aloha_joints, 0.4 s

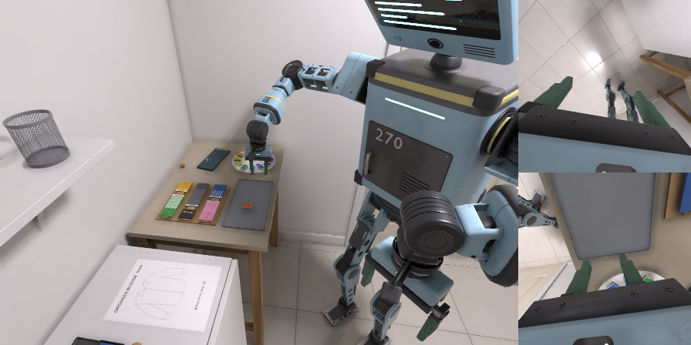R joints 32 88 -58 109 76 -61 -28, 285 -499 68, 0 0 -100, 79 -61 -1, 50. L joints 107 48 -98 97 -83 89 -132, 471 274 287, 0 0 -100, 0 -100 0, 110. Torso joints 519. Base. Camera 819 390 786, -42 -70 -57, -85 53 -3
[1.869, 0.845, -1.713, 1.689, -1.455, 1.549, -2.306, 1.00, 0.564, 1.533, -1.006, 1.911, 1.333, -1.061, -0.489, 0.46, 0.519, 0.000, 0.000, 0.000]

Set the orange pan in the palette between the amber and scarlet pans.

[1.863, 0.843, -1.715, 1.684, -1.455, 1.546, -2.309, 1.00, 0.736, 1.247, -1.005, 1.808, 1.226, -1.302, -0.378, 0.46, 0.520, 0.000, 0.000, 0.000]
